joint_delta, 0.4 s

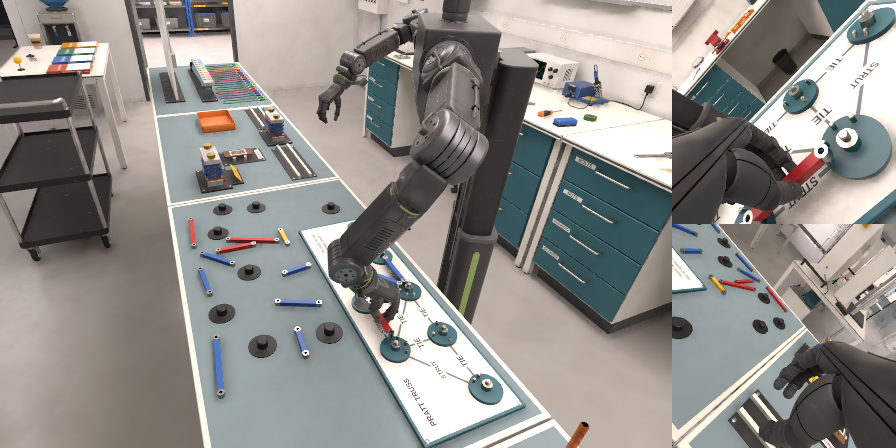R joints 38 90 -63 131 70 -34 5, 381 -276 223, 0 0 -100, 76 65 0, 31, tips 13 17 105, 20 61 106, 5 61 105, -9 34 55, -18 33 50. L joints 45 85 -103 92 -74 64 20, 172 480 45, 3 -1 -100, 90 44 2, 7, tips 13 -31 105, 19 -50 106, 4 -50 105, -8 -34 56, -18 -33 50. Torso joints 904. Base. Camera 223 1159 737, 7 -83 -55, -99 -11 3

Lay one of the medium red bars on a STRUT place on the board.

R500500500500500500500499t500499500i500500500m500500500r500500500l500500500 L488477495473508484490493t500479491i498511496m500508497r500500500l500500500 B500500500
